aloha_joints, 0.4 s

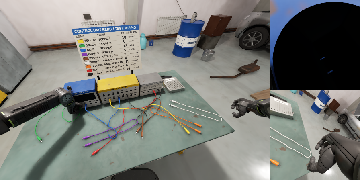R joints 111 110 -111 124 58 -65 51, 381 -488 188, 3 5 -100, 87 -50 0, 13, tips 14 21 90, 14 58 92, 6 36 62, -8 34 55, -18 33 50. L joints 58 67 -78 93 68 -68 144, 507 380 33, 36 -48 -80, 25 -78 58, 0, tips 14 -30 89, 15 -48 91, 5 -38 53, -9 -36 47, -18 -35 42. Torso joints 732. Base. Head 0 46. Camera 130 0 604, 70 0 -72, 0 -100 0
[1.009, 1.171, -1.361, 1.625, 1.182, -1.194, 2.517, 0.00, 0.014, -0.030, 0.089, 0.015, -0.048, 0.091, 0.005, -0.038, 0.053, -0.009, -0.036, 0.047, -0.018, -0.035, 0.042, 1.933, 1.924, -1.941, 2.169, 1.005, -1.140, 0.893, 0.16, 0.014, 0.021, 0.090, 0.014, 0.058, 0.092, 0.006, 0.036, 0.062, -0.008, 0.034, 0.055, -0.018, 0.033, 0.050, 0.732, 0.000, 0.000, 0.000, -0.001, 0.802]

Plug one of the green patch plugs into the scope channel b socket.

[1.013, 1.159, -1.358, 1.604, 1.183, -1.194, 2.503, 0.00, 0.017, -0.046, 0.080, 0.019, -0.032, 0.080, 0.005, -0.037, 0.053, -0.009, -0.036, 0.047, -0.018, -0.035, 0.042, 1.933, 1.920, -1.943, 2.165, 1.004, -1.138, 0.895, 0.16, 0.014, 0.021, 0.090, 0.014, 0.058, 0.091, 0.006, 0.036, 0.061, -0.008, 0.034, 0.055, -0.018, 0.033, 0.049, 0.732, 0.000, 0.000, 0.000, -0.001, 0.802]
